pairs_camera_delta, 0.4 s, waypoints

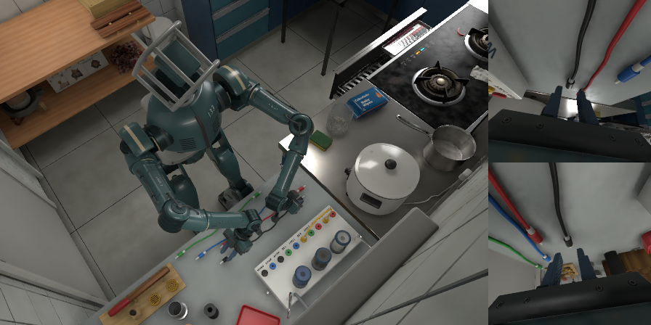R -68 362 1379, -46 74 49, 63 66 -40, 29. L 228 154 1492, 53 1 85, -62 -67 40, 29. Base. Camera 1424, -5 -49 -87

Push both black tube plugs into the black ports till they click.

R: position x=+0 y=+19 z=+27 rotation rx=+0.0 ry=+0.1 rz=-0.1 | L: position x=+6 y=+9 z=+21 rotation rx=+0.3 ry=+0.3 rz=-0.2 | base forward=+0 left=+0 turn_left=+0.0
